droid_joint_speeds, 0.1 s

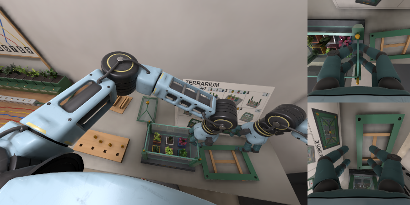R joints 96 78 -114 121 -99 74 31, 384 -318 120, 1 0 -100, -97 -23 -1, 46, tips 19 -31 131, 19 31 131, -19 30 131, -19 -30 131. L joints 92 -8 -104 89 -87 77 14, 330 -126 143, -1 2 -100, 11 -99 -2, 0, tips 19 5 130, 19 -8 130, -19 -8 130, -19 5 130. Torso joints 764. Base. Head 15 53. Camera 125 17 635, 58 16 -80, 26 -97 0

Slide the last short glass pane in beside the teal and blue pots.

[-0.17, 0.39, -0.10, 0.59, -0.39, -0.06, 0.27, 0.49, 0.000, -0.010, 0.000, 0.000, 0.010, 0.000, 0.000, 0.010, 0.000, 0.000, -0.010, 0.000, 0.00, 0.00, 0.00, 0.00, 0.00, 0.00, 0.01, 1.00, 0.000, 0.120, 0.070, 0.000, -0.190, 0.160, 0.000, -0.200, 0.160, 0.000, 0.190, 0.160, 0.000, 0.000, 0.000, 0.00, 0.00, 0.00]
